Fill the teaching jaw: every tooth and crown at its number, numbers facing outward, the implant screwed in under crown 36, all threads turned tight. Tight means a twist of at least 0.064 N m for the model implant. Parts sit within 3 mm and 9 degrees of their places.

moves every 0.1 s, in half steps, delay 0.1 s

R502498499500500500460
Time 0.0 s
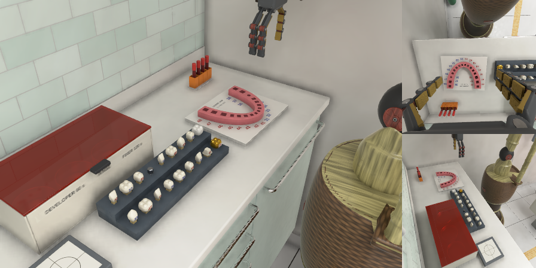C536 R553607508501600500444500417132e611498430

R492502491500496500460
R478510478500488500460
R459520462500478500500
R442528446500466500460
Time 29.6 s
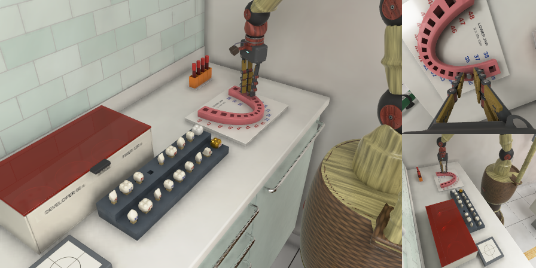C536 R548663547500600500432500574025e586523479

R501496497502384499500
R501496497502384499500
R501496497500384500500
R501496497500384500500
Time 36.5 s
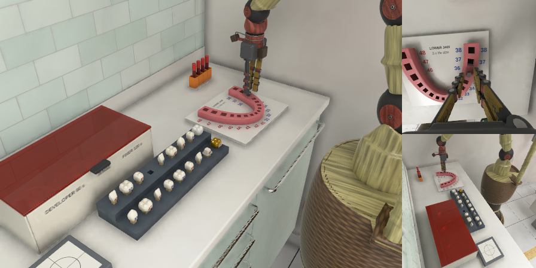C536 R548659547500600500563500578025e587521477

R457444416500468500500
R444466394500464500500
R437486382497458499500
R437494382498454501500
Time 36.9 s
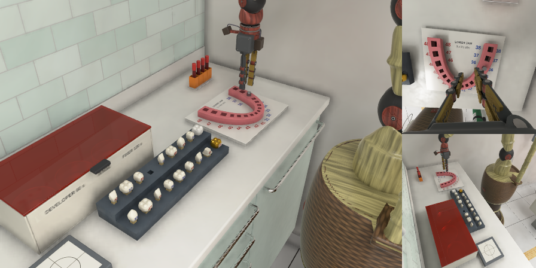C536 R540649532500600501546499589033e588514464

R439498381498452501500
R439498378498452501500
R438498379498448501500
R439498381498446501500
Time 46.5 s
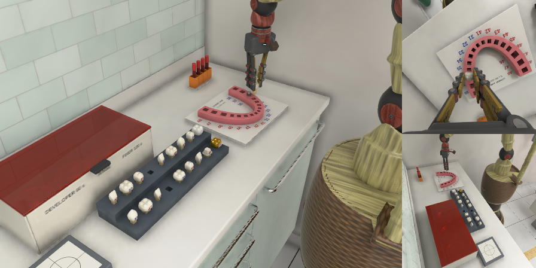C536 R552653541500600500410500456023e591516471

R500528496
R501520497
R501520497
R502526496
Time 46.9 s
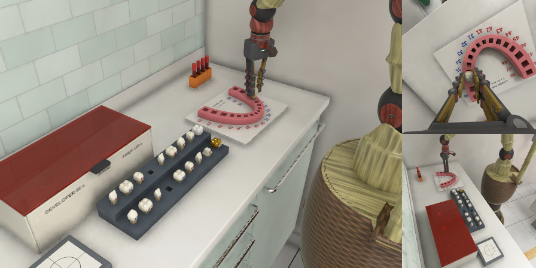C536 R552659541500600500410500456023e590518473

R501524497
R501518497
R501510497
R500504496
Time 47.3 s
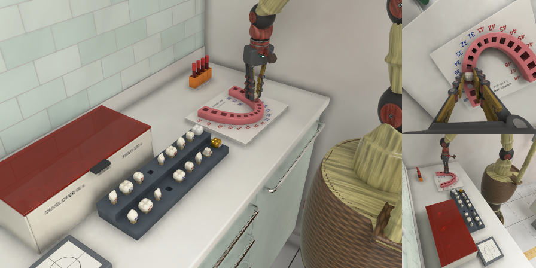C536 R552664541500600500410500456023e588521475

hold
hold
R501502497
R501498497498500501510
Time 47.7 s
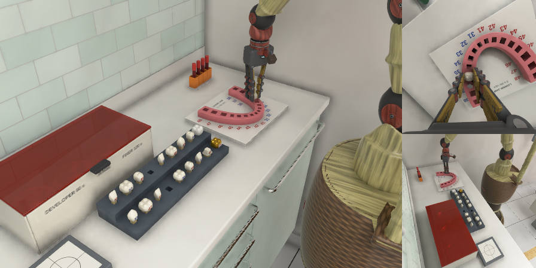C536 R552664541500600500410500456023e588521475

hold
hold
hold
hold
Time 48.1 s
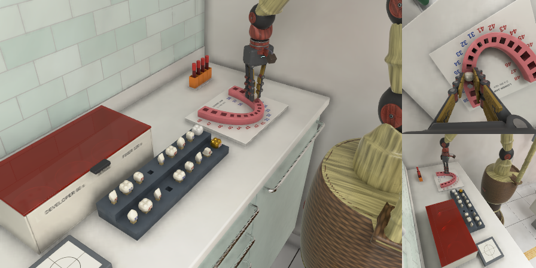C536 R552664541500600499410500456024e588521475

hold
R502494496
hold
hold
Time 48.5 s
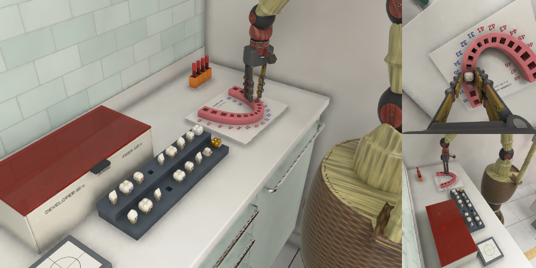C536 R552664541500600500410499456033e588521475

hold
R501476497
R499452494
R487428482500506500500
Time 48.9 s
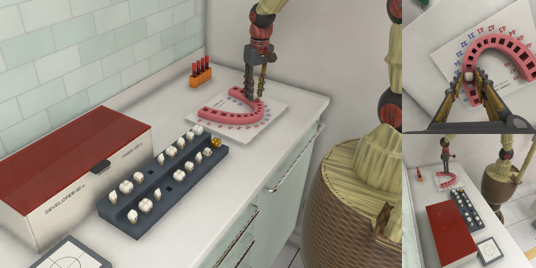C536 R552661541500600500410499456033e589520475

R474422460500514500497
R450436434500522500500
R430460409500526500500
R419482394499530498500
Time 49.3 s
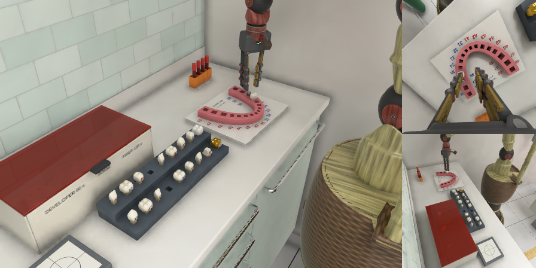C536 R545648532499600500406500466033e591513465

R418494393497534499500
R418498393497536502500
R418498393497538502500
R418496393499538503500
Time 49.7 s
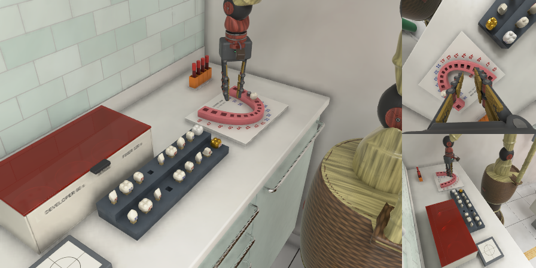C536 R528647511501600500401501489030e586511454

R418498393498540501500
R418498393497540502500
R419498394497540502500
R419498394498538504500
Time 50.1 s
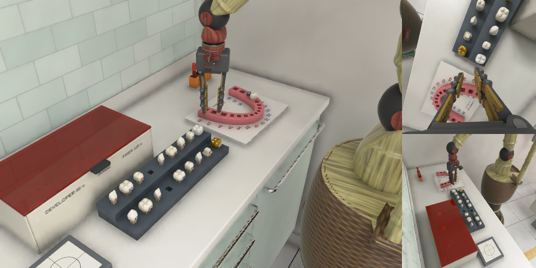C536 R510647489501600501401501517030e580511446

R419498394499536503500
R419496394498536501500
R420498396497534502500
R422498400497530502500
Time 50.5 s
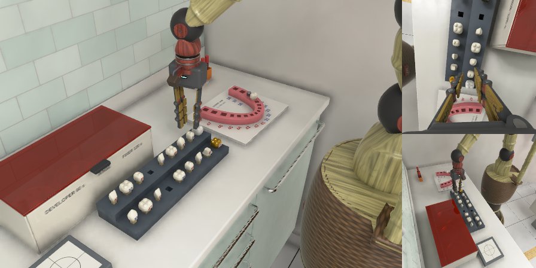C536 R493647468501600501409500542030e572512439

R429500407497526502500
R441500419497520502500
R453504437499514503500
R471512463499508503500
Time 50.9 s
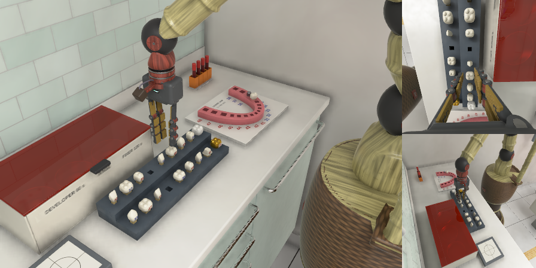C536 R479647450501600500417500556030e563515433

R489522486
R502516499
R504506502
hold
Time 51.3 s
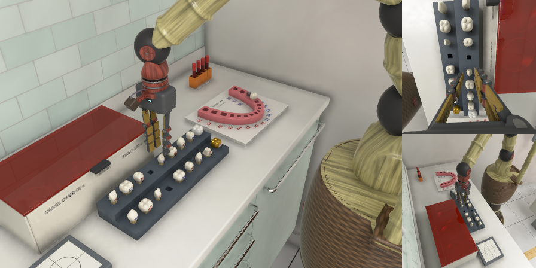C536 R476651447500600500418500558030e559518431

hold
hold
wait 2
R505496501
hold
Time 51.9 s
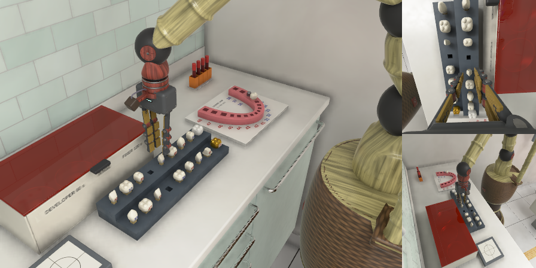C536 R476651447500600500418500558030e559518431

R504496502
hold
hold
hold
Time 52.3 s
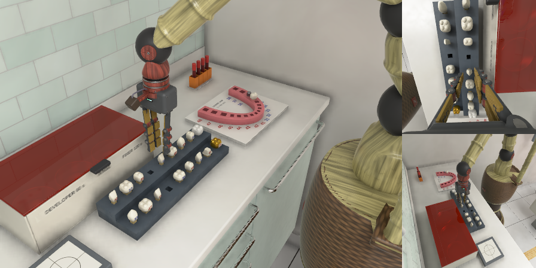C536 R476651447500600500418500558030e559518431

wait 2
R503508501
R503522501
R503534501
R501534502
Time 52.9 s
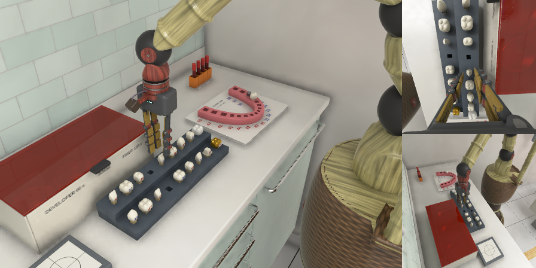C536 R477653447500600500418500558030e558519432

R503530501
R504522500
hold
hold
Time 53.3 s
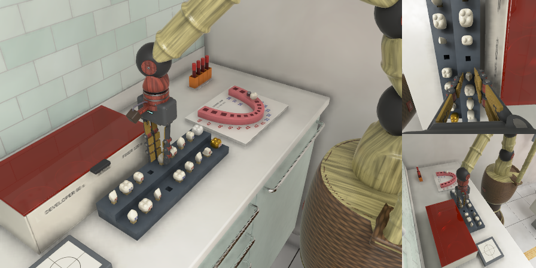C536 R476660447500600500418500558030e555522432

R503496501
R503496501500500500470
hold
hold
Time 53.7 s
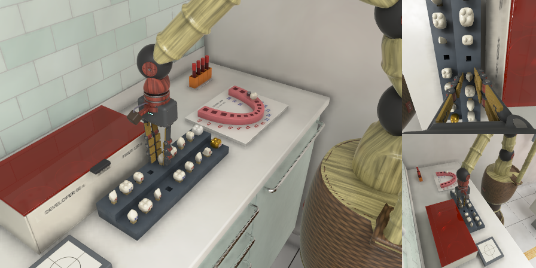C536 R477661447500600500418500558030e555522432

hold
hold
hold
hold
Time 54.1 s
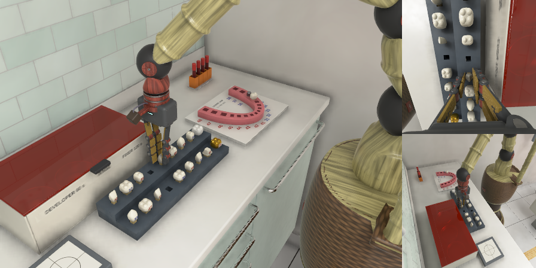C536 R476661447500600500418500558017e555522432

hold
hold
hold
hold
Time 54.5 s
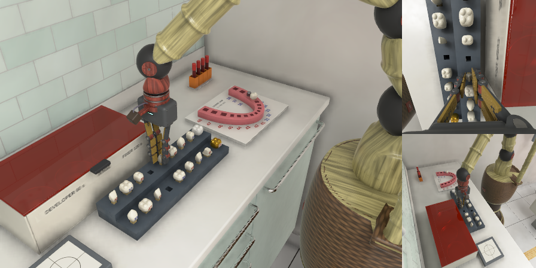C536 R476661447500600500418500558016e555522432

hold
R503474501
R505450501
R517424513498498501500
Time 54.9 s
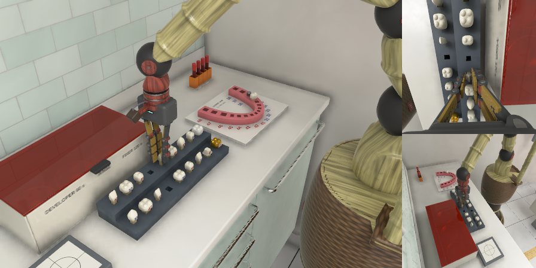C536 R476656447500600500418500558015e557520432

R533418529
R560432558500498500500
R586460582501496497500
R601484596
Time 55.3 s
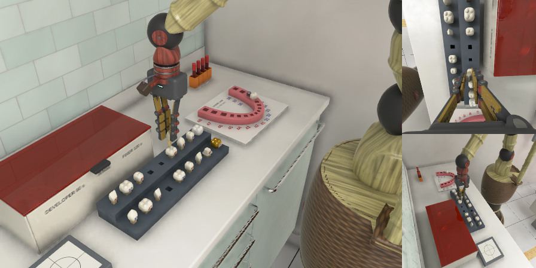C536 R485644455499600500418499557015e566513433

R603494599502496499500
R604498597502494499500
R604500597502494499500
R604498597502494499500
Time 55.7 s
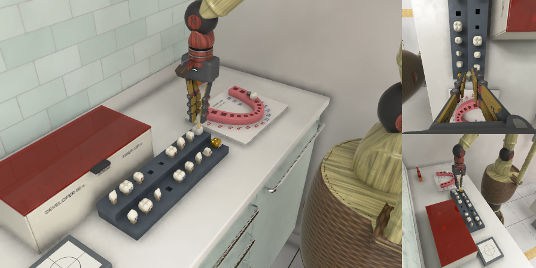C536 R505643474499600499416500554015e579509438

R604498597502494496500
R604498597502494496500
R604500597502494496500
R605500598502494499500
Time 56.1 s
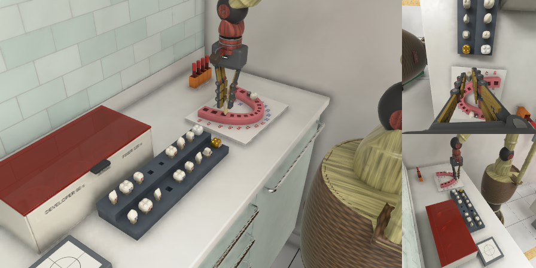C536 R526643493499600499414500550015e589507443

R604502597
R600508594503496498500
R592520585502496496500
R568538564
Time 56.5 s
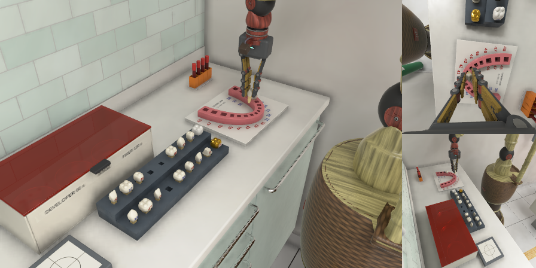C536 R546644512499600499412499547015e595507449

R546552542
R523550519503498498500
R509538507
R502520496
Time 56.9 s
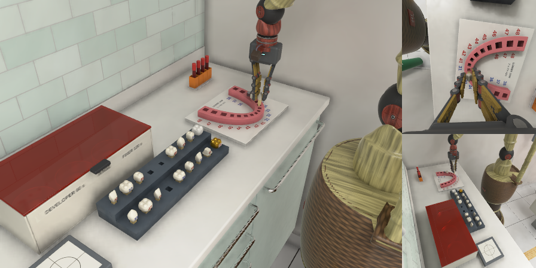C536 R554654520500600499411500546015e595510457

Re490502515
hold
hold
hold
